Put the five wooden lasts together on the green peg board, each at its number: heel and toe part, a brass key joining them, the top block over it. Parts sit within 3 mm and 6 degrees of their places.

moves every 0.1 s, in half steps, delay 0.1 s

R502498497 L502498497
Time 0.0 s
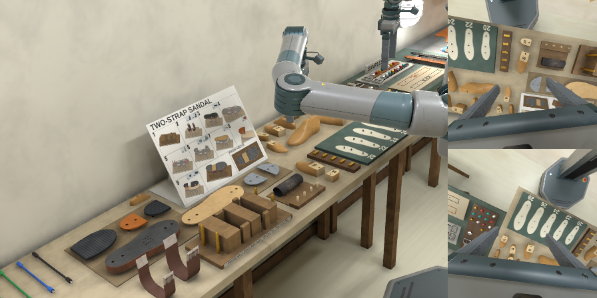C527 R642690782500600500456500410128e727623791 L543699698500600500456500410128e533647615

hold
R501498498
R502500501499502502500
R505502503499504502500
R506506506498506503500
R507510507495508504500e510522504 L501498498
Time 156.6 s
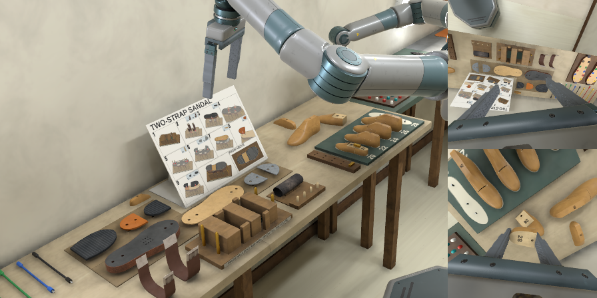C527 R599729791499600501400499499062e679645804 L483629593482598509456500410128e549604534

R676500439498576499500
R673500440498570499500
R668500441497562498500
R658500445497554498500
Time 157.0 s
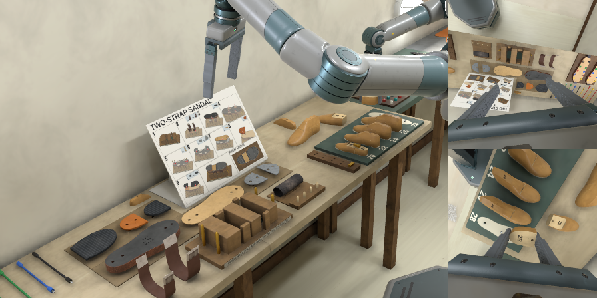C527 R629730780499600501410499543062e706641803 L483629593482598509456500410128e549604534

R635500452498544499500
R612504459498534499500
R582518470498524499500
R554536481498516499500
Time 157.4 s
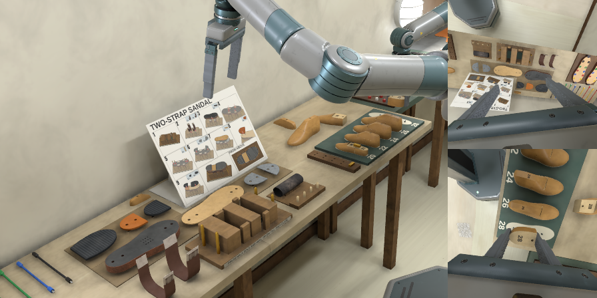C527 R652730772499600500423499564062e727635798 L483629593482598509456500410128e549604534

R530554490
R515568495500504500500
R504560498
R503544499
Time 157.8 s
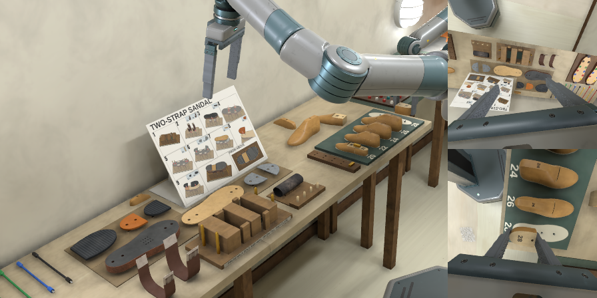C527 R658740771500600500427500569062e730635797 L483629593482598509456500410128e549604535

R501524498
hold
hold
hold
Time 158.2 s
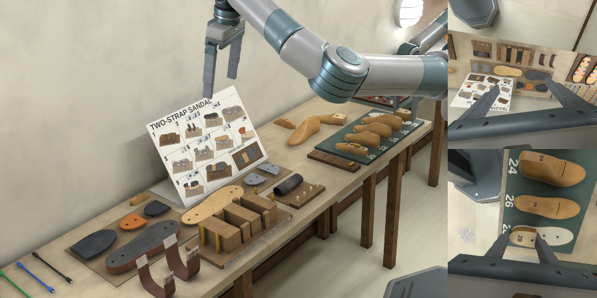C527 R657745771500600500427500569062e728637798 L483629593482598509456500410128e549604534

hold
hold
hold
R500498500
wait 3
R503504499
R503508499
R503514499
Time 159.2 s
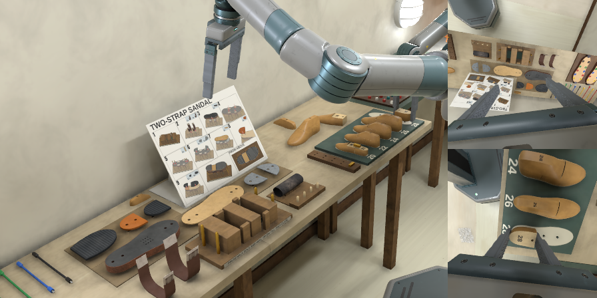C527 R657745771500600500427500569062e728637798 L483629593482598509456500410128e549604534

R500516500
R500514500
R501512498
hold
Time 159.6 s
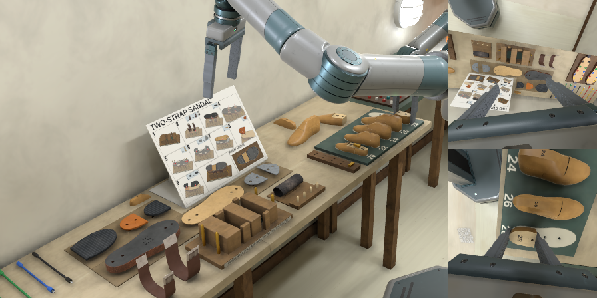C527 R657748771500600500427500569062e727639798 L483629593482598509456500410128e549604534

hold
hold
R503502499500500500512
hold
hold
